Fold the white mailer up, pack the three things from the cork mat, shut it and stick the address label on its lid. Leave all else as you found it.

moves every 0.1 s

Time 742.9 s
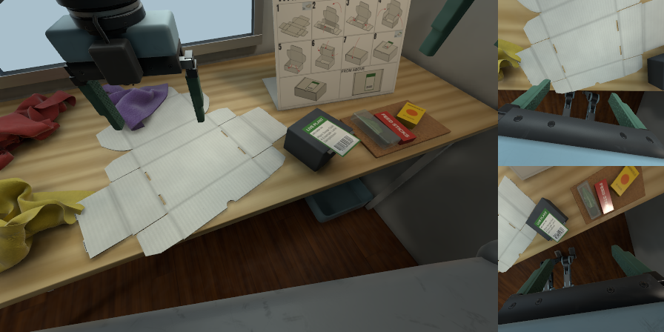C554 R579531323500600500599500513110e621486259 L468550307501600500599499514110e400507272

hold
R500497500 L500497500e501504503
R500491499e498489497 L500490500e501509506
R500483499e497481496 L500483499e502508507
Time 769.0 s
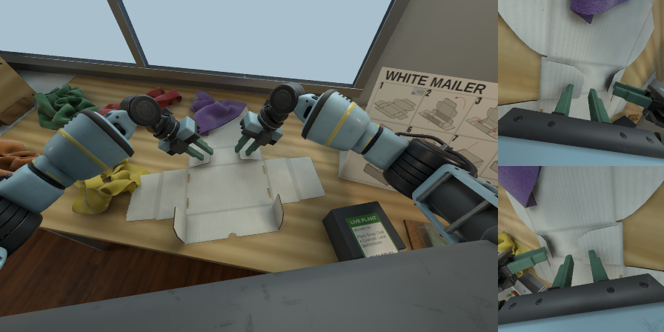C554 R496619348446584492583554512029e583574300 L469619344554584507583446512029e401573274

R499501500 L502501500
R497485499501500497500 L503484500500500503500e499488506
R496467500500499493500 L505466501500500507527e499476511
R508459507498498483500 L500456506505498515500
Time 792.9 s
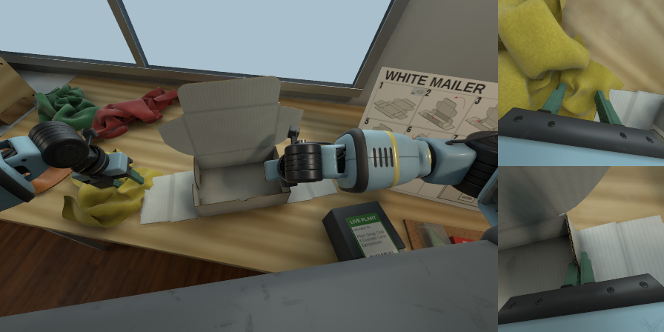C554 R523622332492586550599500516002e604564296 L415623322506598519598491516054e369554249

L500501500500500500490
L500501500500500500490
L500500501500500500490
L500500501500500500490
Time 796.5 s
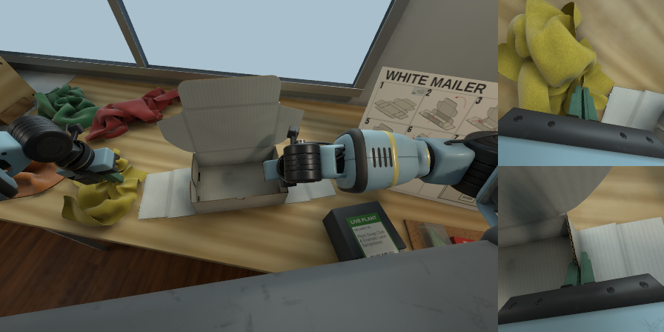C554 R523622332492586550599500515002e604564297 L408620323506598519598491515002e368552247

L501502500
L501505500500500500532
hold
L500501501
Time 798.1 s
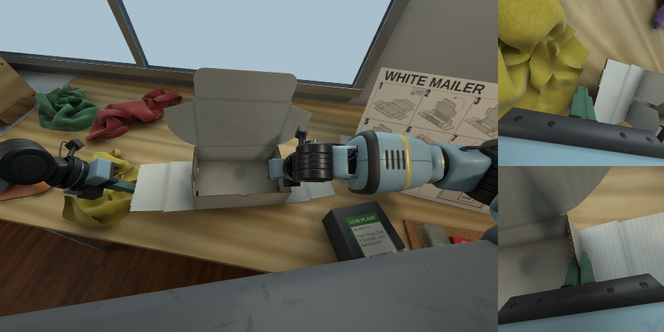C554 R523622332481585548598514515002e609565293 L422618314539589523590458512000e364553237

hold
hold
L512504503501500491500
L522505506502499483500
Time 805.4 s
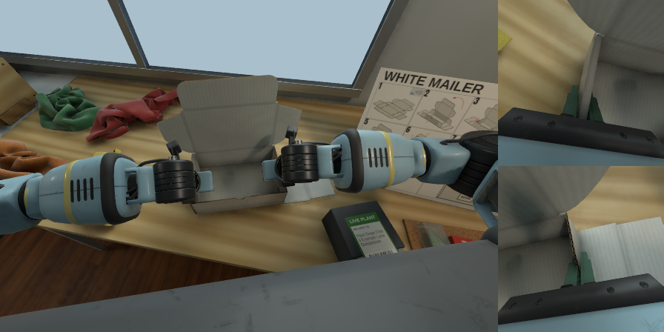C554 R522622333493586551599500514002e602565298 L464622321491587548599502514013e395565274

hold
L496518502
hold
hold
R500503501 L499509501503500500487
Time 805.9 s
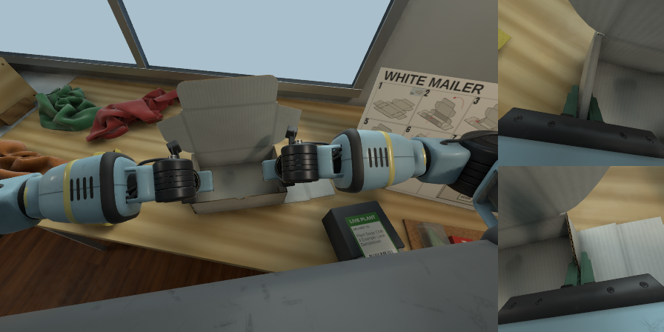C554 R522622333493586551599500514002e602565298 L464622321492588547599502514013e395565274

R498501501 L500502501503500499500
R492500499 L494500499504500499500
R483500497 L484501497
R471500493 L471503493
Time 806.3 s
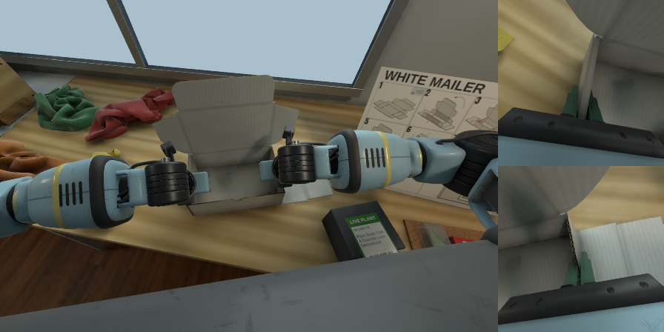C554 R520622332493586550599500515002e599565298 L462621320493587549599500514013e391565271

R461500490e465507512 L461503490e469492475
R457500489e460507511 L458503489e466489470
R458500490e461507508 L459503489e469490469
R467501492e469505505 L467503491
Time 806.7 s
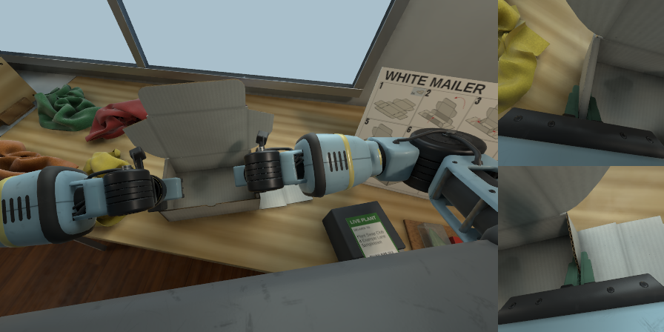C554 R503622328493586551599499514002e583568303 L445621315493587549599500514009e378561259

R478501494500499501518 L478504494
R489500497 L489506497
R496501499 L495509499
hold
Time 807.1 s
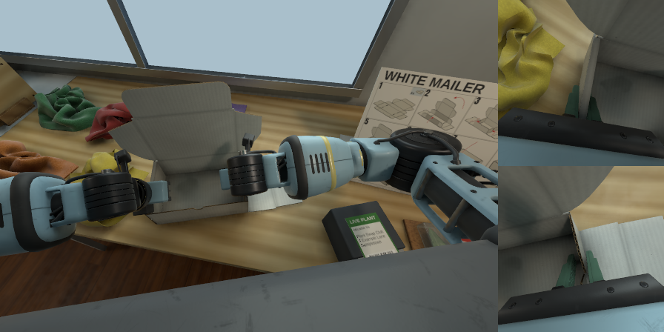C554 R496622326492586551599500515020e578569303 L439621314493587549599500514009e374560255

R500498498
R502479487
R504458476
R507451474499500500500e503480507
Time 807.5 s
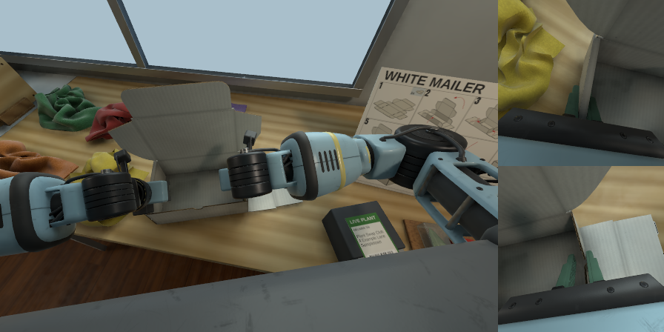C554 R497615322492586551599500515020e578567304 L439621314493587549599500514009e374560255

R512455479496500501479e510478506
R524467493490499504500
R537480507484499506500
R546491517481499508500
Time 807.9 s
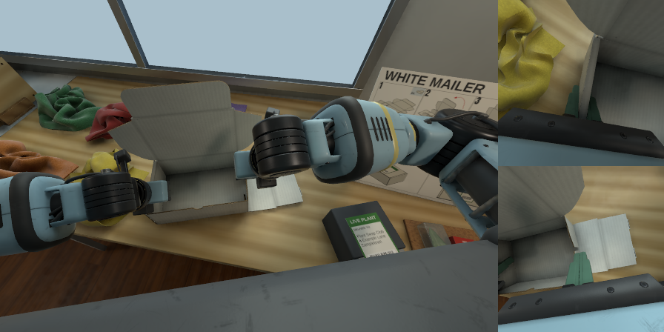C554 R505598316488590542599506516000e591560304 L439621314494587549599499514009e374560255

R550498521481499509500 L497509499501500500500
R552505521484499509500 L496509499501500498500
R551512519489499509500 L496509499501500495500
R543521515493499509500e543500466 L496509499502500494500
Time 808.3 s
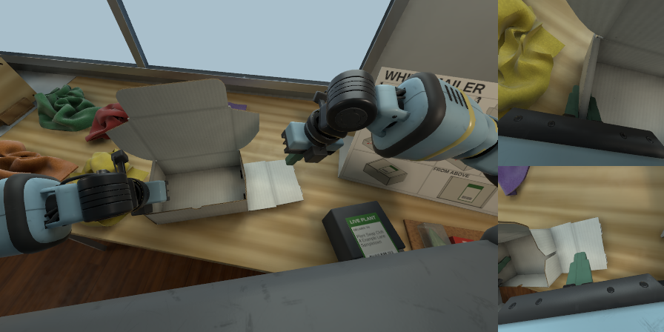C554 R530599325473595516596525513000e616559290 L439621314497587550599495514009e373560253

R532529511496499509500 L497509499501500494500
R517538507498500510500 L497509499501500494500
R506541503498500511500 L497509499501500495500
R501528501499500507500 L497509499501500497500
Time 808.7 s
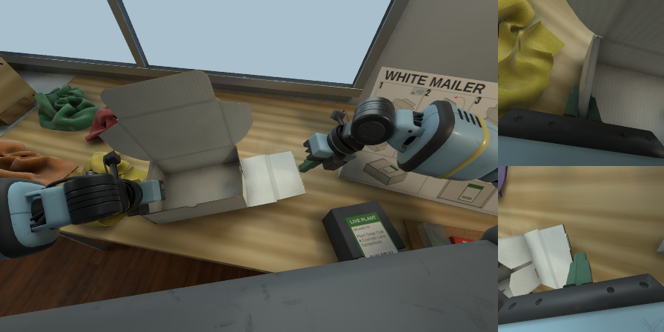C554 R539614328458590511591540513000e626563279 L439621314505586551598486514009e370559249

hold
hold
R499500500500500500500
R498501500500500502500
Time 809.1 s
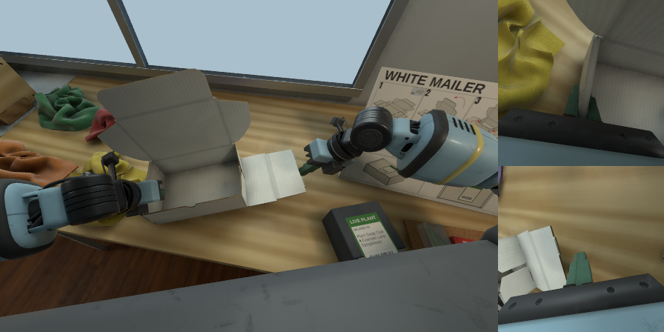C554 R539617328457589512590542513000e627564278 L439621314506586551598485514009e370559248

R488504500498500509500
R479505500498500515500
R481494499499501515500 L498509500500500503500
R488480499501502512500 L498509499500500505500
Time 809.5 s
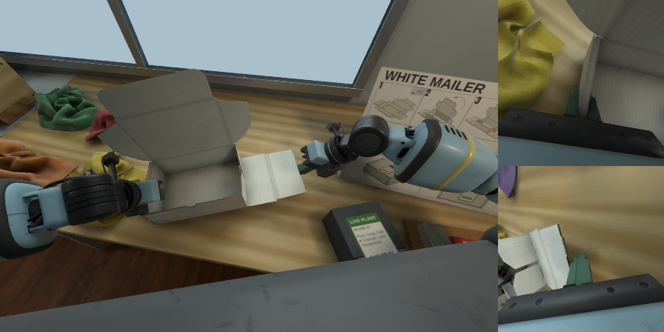C554 R533617327442581510581557511000e627567276 L439621314505586551598486514009e370559249

R489478499503503510500 L498509499499500508500
R486482499504504510510 L498509499499500509500
R482484498505506509508 L498509499499500508500
R479483498507508509521 L498509499500500507500
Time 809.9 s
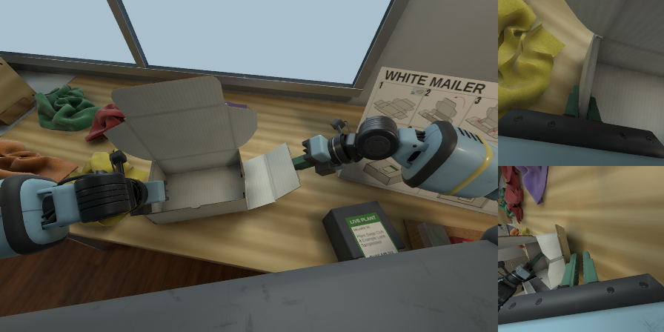C554 R527608327432571519573568510010e629567273 L439621314496587550599496514009e373560253

R478483497507508508500e500503499
R478483497507508508533e497505500 L497509499
R475484496506507507500
R470487496504505506517
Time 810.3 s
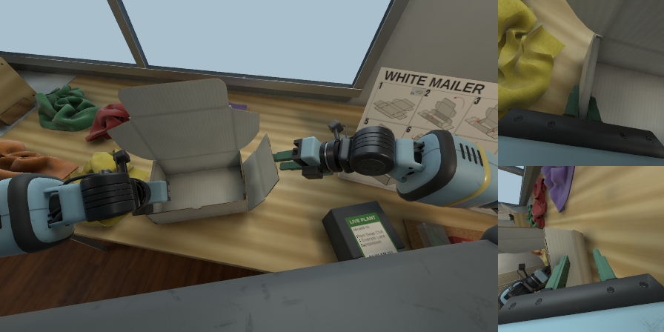C554 R517601325427560534566575509044e627570274 L439621314494587549599499514009e374560254

R465493495
R462497495501501501510
R463502495500500498500
R466506496500500495512
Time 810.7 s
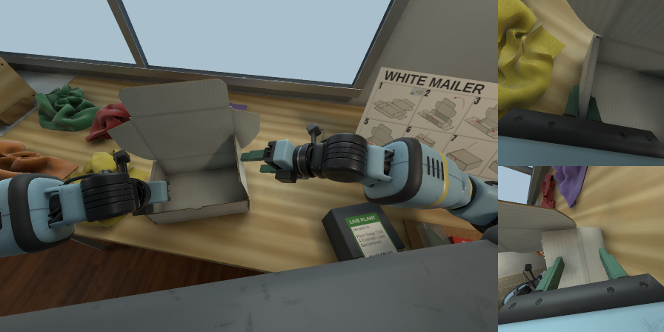C554 R502599323427558537565576509066e615579281 L439621314494587549599499514009e374560254

R471513497501500490500e465510521
R475519497503500484488e462505523
R483525498504499472500e453497529
R492527500505500462474e445489533
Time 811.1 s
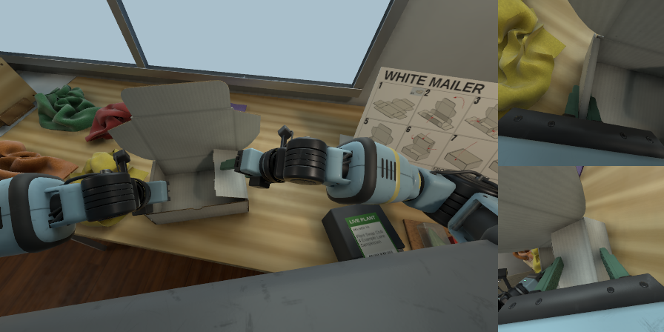C554 R492605322439569539577562511069e598581291 L439621314493587549599500514009e374560255

R498526500504500464500e449488527
R499526499503499472484e461493517
R504524500501499482500
R504521500500499490490
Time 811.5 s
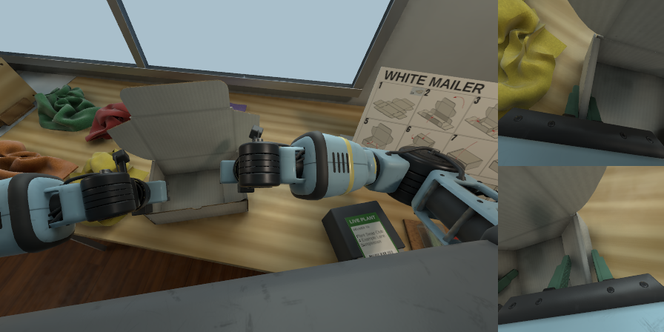C554 R494614322479586546598516514038e582577299 L438621314492587549599500515009e374560255

R506518502502500490489
R506515503504500487490
R508509503503500490484
R510508504500500495490
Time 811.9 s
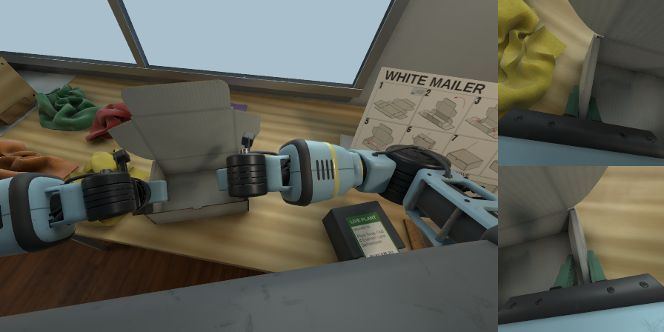C554 R496617323491586550599502514024e578577300 L439621314492587549599500515009e375560255

R510508503499500497490
R510508503499501496490
R510508503499501496490
R509508503499501496490
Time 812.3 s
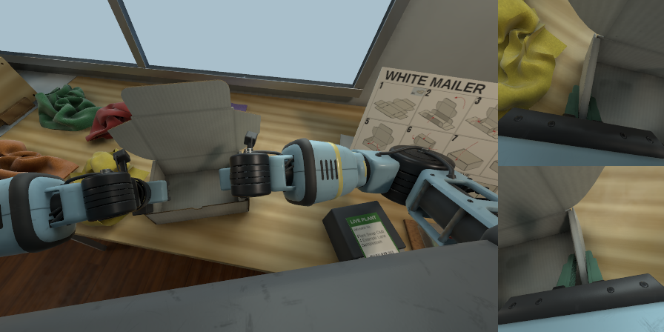C554 R496617323490586550599504514018e579577300 L439621314492587549599500515009e374560255

R509508503499500496491
R508508503499500495492
R508508503499501495492
R508508503499501496492
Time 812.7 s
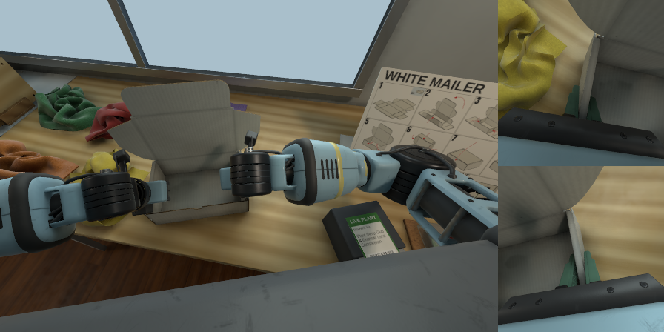C554 R497617323490586550599503514014e579577300 L439621314492587549599500515009e374560255

R506508503499500497494
R505508503499500497495
R505508503499500498495
R505508503499501498495
R505509502
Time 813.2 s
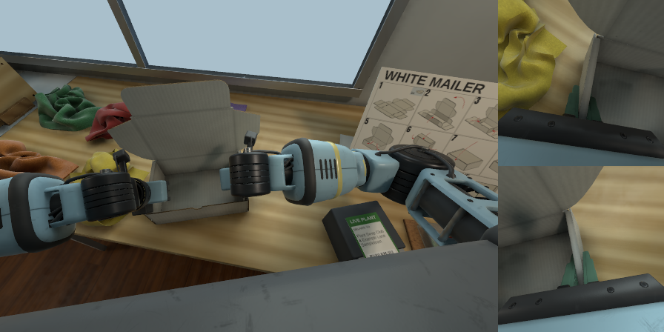C554 R497617323492586550599501514009e579576300 L439621314492587549599500515009e374560255

R504511502499500498510
R504511502499500497504
R505510502500501496500
R502506502501500497500
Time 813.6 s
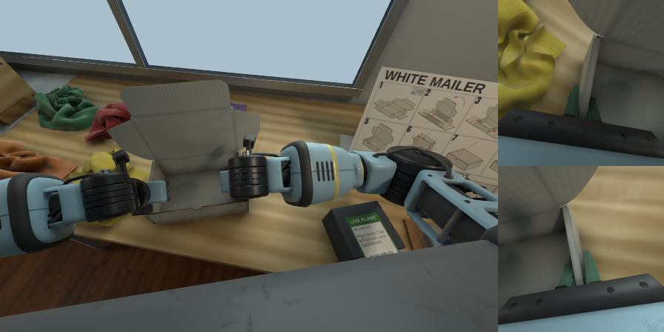C554 R498619323494587550599498514014e578577300 L439621314493587549599500515009e374560254

R503511502500500498500
R503514502e501502499
R504515502e502502499
R504517502e502504497
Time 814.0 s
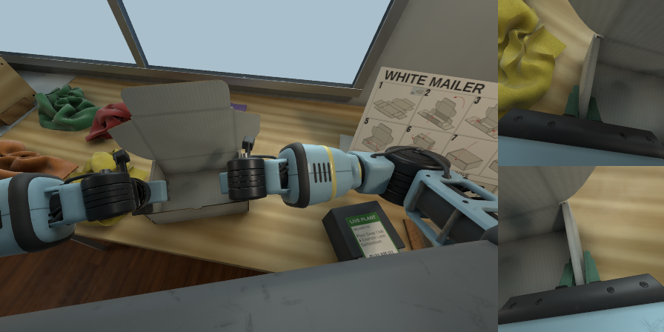C554 R497621323495587550599498514013e578577300 L439621314493587549599500515009e374560255

R504519502
hold
R503518503
hold
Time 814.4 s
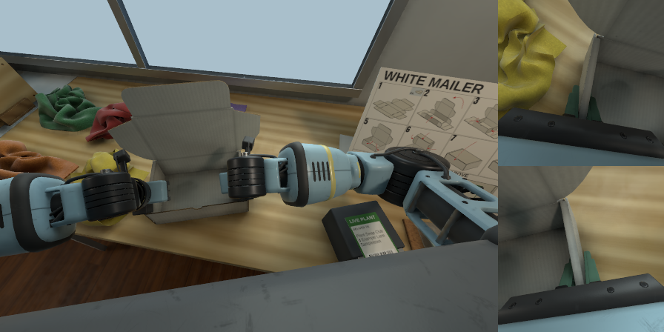C554 R497622323495588548599498514013e577578300 L439621314493587549599500515009e374561255

hold
R503507503503501500487
R503498503503501502500
R504497504
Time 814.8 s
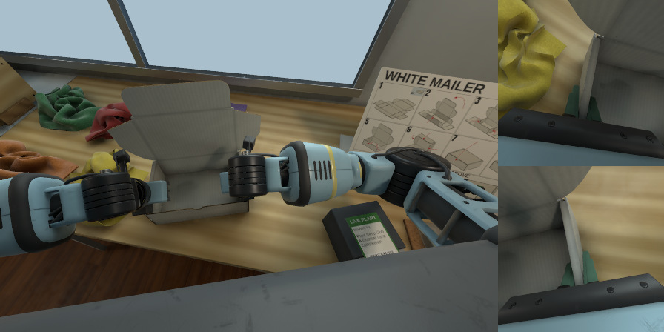C554 R498621322494588546599500514009e578578299 L439621314493587549599500514009e374560254

R503497504504500501500
hold
hold
R503503504
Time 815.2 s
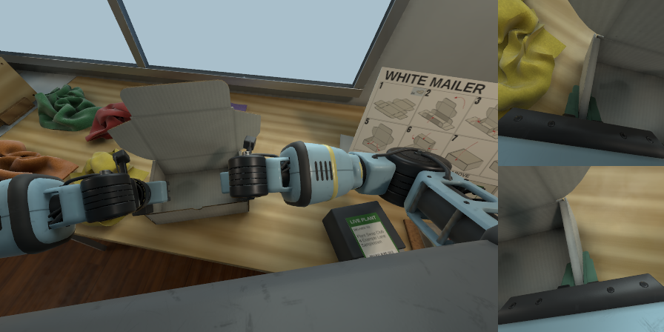C554 R498621322494588547599499514009e578578300 L439621314493586550599500514009e374560254

R503507504503500501510
R504506504504500499504
R504507503503500497500
R504510503
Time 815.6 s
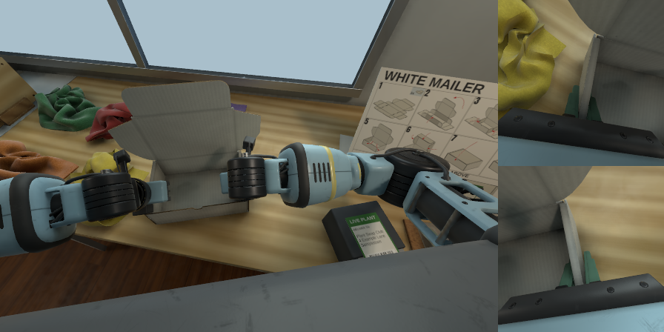C554 R498622323496587548599497513013e578578300 L439621314493587549599500515009e374560255

R503512503
R503515503502500499500
R503517503
hold
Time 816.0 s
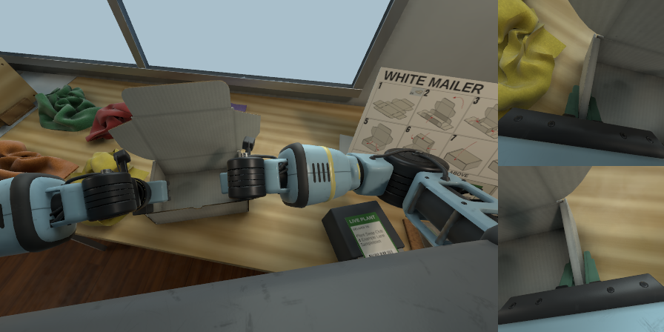C554 R498622323495587548599498514013e577578300 L439621314493587549599500515009e374561255

R503517503
hold
hold
R500506502503500501515e503500500 L500505500500501500519
